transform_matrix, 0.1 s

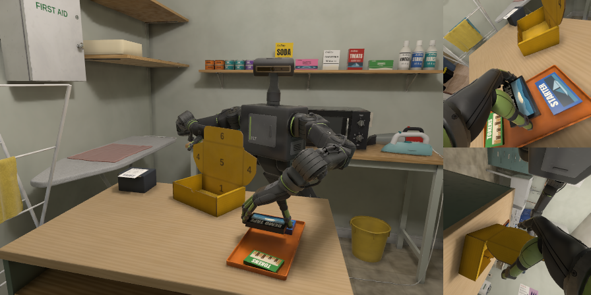R 381 -83 163, 64 60 -48, -69 72 -2, 96, tips 15 -17 120, 21 107 124, 4 112 123, -12 112 119, -28 109 99. L 549 390 63, -13 -7 -99, -37 93 -2, 96, tips 15 15 122, 21 -107 124, 4 -107 125, -13 -106 121, -28 -100 104. Base. Camera 1188 862 445, -68 -70 -21, -72 69 1
right matrix: -0.336 -0.691 0.640 0.381 -0.344 0.723 0.599 -0.083 -0.877 -0.019 -0.481 0.163; gripper: 0.096; thumb: 0.015 -0.017 0.120; index: 0.021 0.107 0.124; middle: 0.004 0.112 0.123; ring: -0.012 0.112 0.119; little: -0.028 0.109 0.099
left matrix: -0.922 -0.365 -0.131 0.549 -0.358 0.931 -0.073 0.390 0.149 -0.020 -0.989 0.063; gripper: 0.096; thumb: 0.015 0.015 0.122; index: 0.021 -0.107 0.124; middle: 0.004 -0.107 0.125; ring: -0.013 -0.106 0.121; little: -0.028 -0.100 0.104
base: 0.000 0.000 0.000

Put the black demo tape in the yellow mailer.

right index: 0.021 0.112 0.121
left matrix: -0.940 -0.312 -0.138 0.541 -0.305 0.950 -0.067 0.351 0.152 -0.021 -0.988 0.087; gripper: 0.091; thumb: 0.015 -0.002 0.127; index: 0.021 -0.099 0.126; middle: 0.004 -0.103 0.126; ring: -0.013 -0.103 0.122; little: -0.028 -0.101 0.105
base: 0.000 0.000 -0.001
